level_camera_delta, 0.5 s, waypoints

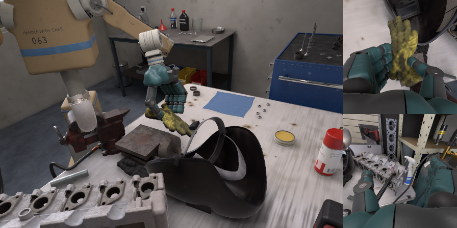R -756 318 508, 61 14 -78, -78 -7 -63, 156, tips 0 -96 181, 43 93 184, 14 93 184, -14 93 184, -43 93 184. L -58 446 749, 13 94 -30, -74 -11 -67, 43, tips 0 36 180, 43 -33 184, 14 -33 184, -14 -33 184, -43 -33 184. Camera 673, -5 53 85, 100 9 0

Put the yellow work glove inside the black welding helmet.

R499500500500500500500 L425505378496479508485t500491498i500504499m500504499r500504499l500504499
